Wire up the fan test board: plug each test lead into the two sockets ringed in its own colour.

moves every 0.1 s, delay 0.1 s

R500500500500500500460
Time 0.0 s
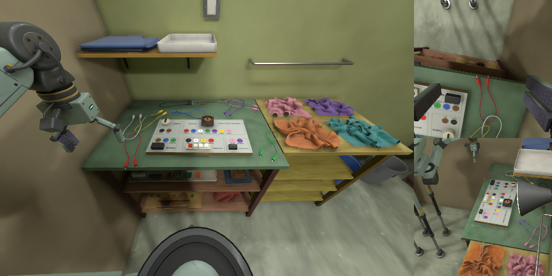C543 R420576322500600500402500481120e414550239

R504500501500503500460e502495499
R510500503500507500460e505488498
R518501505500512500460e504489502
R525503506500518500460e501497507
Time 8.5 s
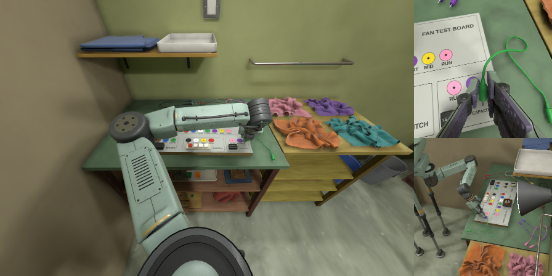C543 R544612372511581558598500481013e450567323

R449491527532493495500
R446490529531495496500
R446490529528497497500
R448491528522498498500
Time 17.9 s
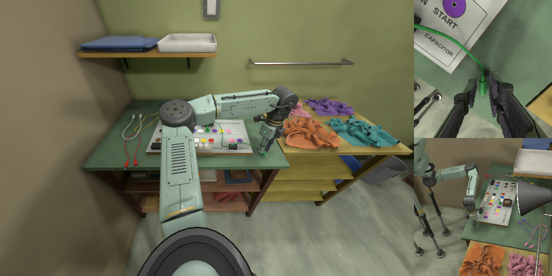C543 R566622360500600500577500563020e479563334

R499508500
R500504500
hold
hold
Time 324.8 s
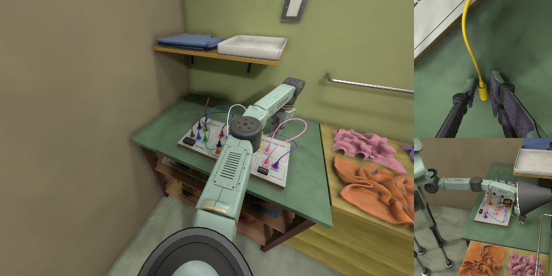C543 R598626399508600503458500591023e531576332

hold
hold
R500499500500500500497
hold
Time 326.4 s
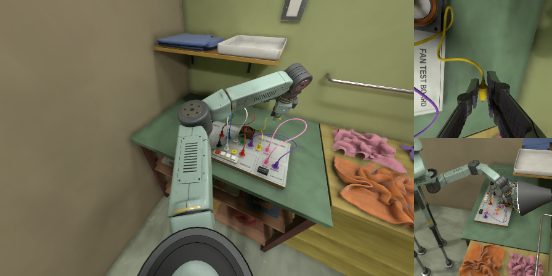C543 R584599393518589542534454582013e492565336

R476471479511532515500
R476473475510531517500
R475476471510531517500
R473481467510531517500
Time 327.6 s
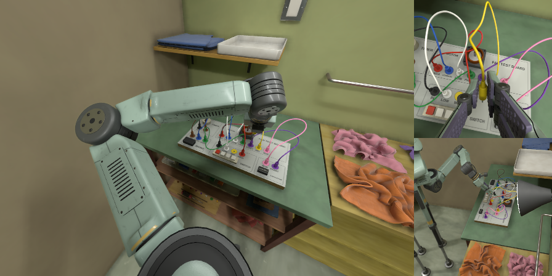C543 R544585352525578557594493468013e443555314

R463542503506512503500
R478549509506507500500e470551476
R493546513505503498500
R505537518503501498500
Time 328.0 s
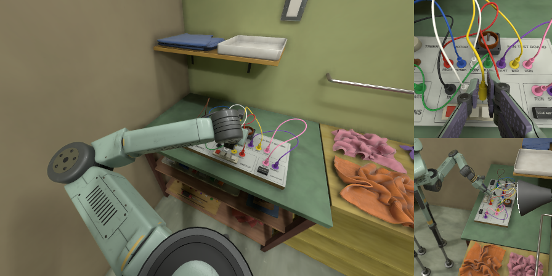C543 R531603353531574560589500454013e426573301

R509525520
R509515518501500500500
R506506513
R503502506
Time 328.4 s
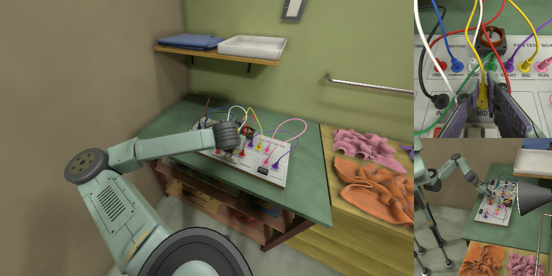C543 R534613361532572562588500453013e427582303

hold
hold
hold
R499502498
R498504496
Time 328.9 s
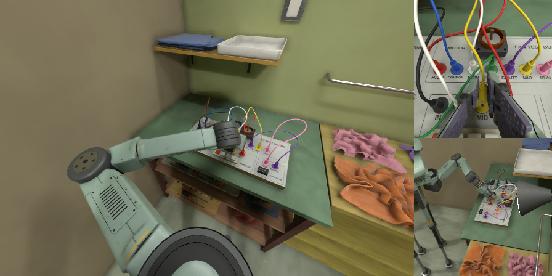C543 R535613361532572562589500454013e427583304

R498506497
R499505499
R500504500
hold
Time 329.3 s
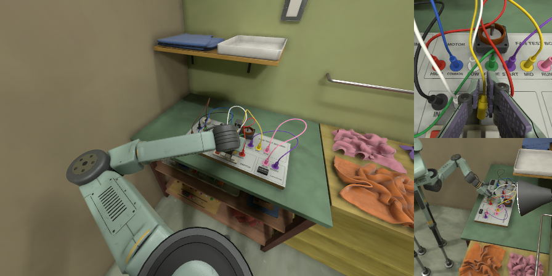C543 R534615361532572562589500454011e427584303

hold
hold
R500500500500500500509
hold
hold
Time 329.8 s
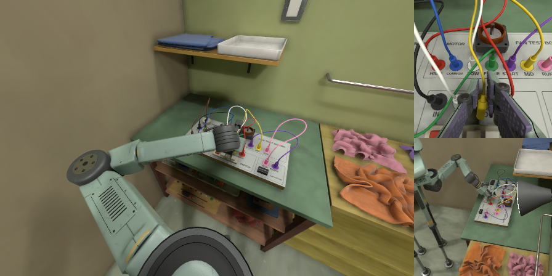C543 R534615361532572562589500454015e427584303

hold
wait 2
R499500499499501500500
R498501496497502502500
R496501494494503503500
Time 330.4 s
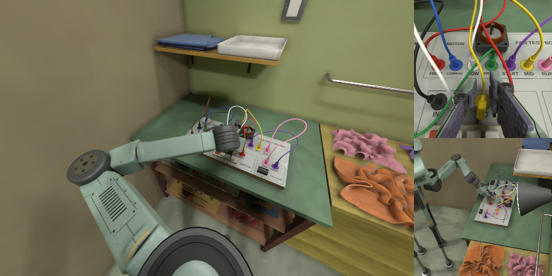C543 R534615360533572561588500453021e427584303

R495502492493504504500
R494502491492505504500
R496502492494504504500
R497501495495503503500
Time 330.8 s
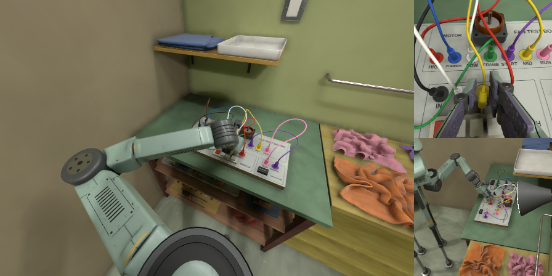C543 R532616357532580551585500448021e426580302

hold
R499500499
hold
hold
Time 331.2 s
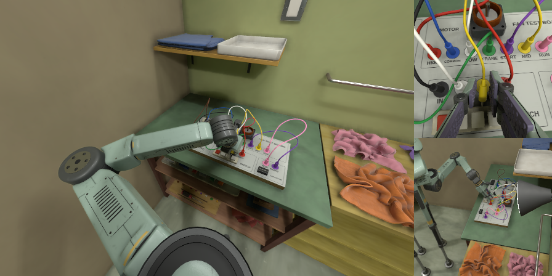C543 R531616356531582548584500446021e426580302

R500500500500500500491
hold
R500501500
hold
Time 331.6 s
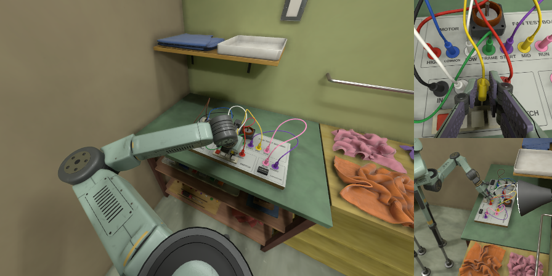C543 R531616356531582548584500446013e426580302

hold
R500500500
R500499500
hold
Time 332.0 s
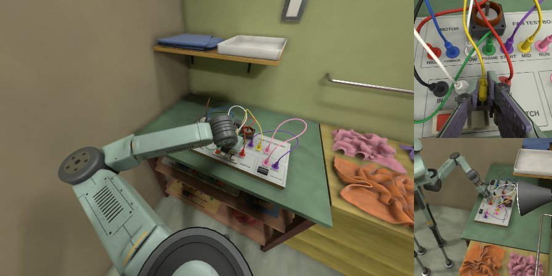C543 R531617356531582548584500446013e426580302

R500499500
R501497502502499499500
R503494505505499498500
R504493507509499495500
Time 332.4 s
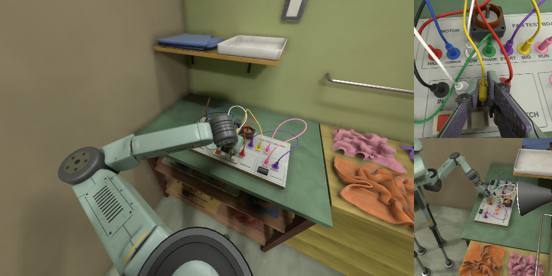C543 R532616356531581550585500447013e426580302

R504494508511498493500
R504497507512498492500
R505498507513499493500
R504499506512499494500
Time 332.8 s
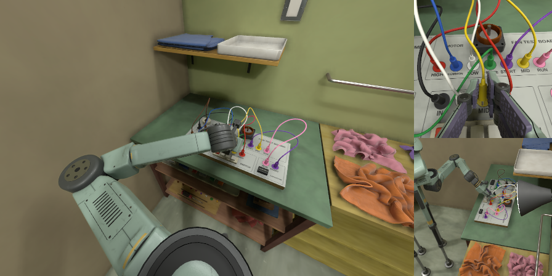C543 R534614360538567564586500449013e424587299

R503500504509499494500
R501501502505499496500
R501500501
hold
